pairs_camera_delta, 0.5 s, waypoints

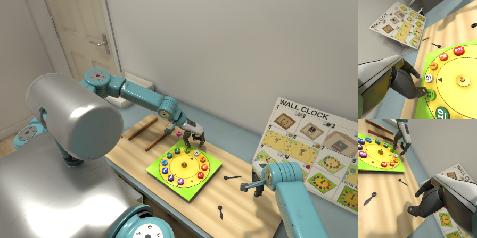R 249 220 754, 4 78 63, 9 -63 77, 19, tips 15 23 125, 15 71 125, 6 44 74. L 68 114 1014, 4 78 62, -100 4 1, 18, tips 15 -24 124, 15 -70 126, 6 -43 70. Base. Camera 801, -4 -78 -62

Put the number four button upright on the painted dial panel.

R: position x=+0 y=+0 z=+0 grip=-1 thumb thumb_x=+0 thumb_y=+0 thumb_z=+0 index index_x=+0 index_y=+0 index_z=+0 middle middle_x=+0 middle_y=-1 middle_z=+0 | L: position x=-49 y=-64 z=+74 rotation rx=-1.6 ry=-29.3 rz=-23.5 grip=+1 thumb thumb_x=+0 thumb_y=+0 thumb_z=+0 index index_x=+0 index_y=+0 index_z=+0 middle middle_x=+0 middle_y=+0 middle_z=+3 | base forward=+0 left=+0 turn_left=+0.0
